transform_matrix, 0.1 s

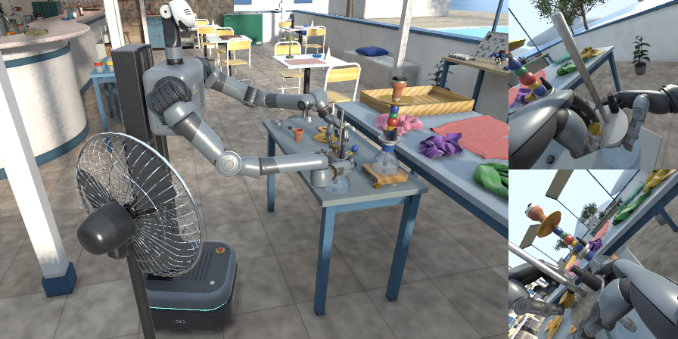R 698 28 846, -6 99 -9, 99 5 -12, 81, tips 16 -6 124, 28 98 124, 6 83 124, -16 87 121. L 689 66 887, -7 -25 -97, -97 24 0, 20, tips 17 -28 123, 25 -64 124, 6 -64 124, -13 -40 59. Base. Camera 457 -1365 1492, -7 89 -45, 100 8 -1
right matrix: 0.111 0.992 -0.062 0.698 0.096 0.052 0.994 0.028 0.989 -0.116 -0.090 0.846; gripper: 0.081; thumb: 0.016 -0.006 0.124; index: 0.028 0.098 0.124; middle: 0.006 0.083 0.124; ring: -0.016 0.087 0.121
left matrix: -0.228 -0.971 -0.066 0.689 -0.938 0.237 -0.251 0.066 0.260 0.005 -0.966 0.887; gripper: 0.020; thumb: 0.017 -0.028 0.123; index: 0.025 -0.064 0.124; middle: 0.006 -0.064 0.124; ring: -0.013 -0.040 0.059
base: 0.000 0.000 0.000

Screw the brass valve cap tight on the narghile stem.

right matrix: 0.118 0.991 -0.064 0.698 0.099 0.052 0.994 0.026 0.988 -0.124 -0.092 0.841; gripper: 0.065; thumb: 0.016 0.014 0.127; index: 0.026 0.076 0.125; middle: 0.005 0.083 0.124
left matrix: -0.182 -0.982 -0.048 0.690 -0.947 0.189 -0.259 0.066 0.263 -0.001 -0.965 0.887; thumb: 0.016 -0.027 0.123; index: 0.025 -0.065 0.124; middle: 0.006 -0.065 0.124; ring: -0.013 -0.040 0.060
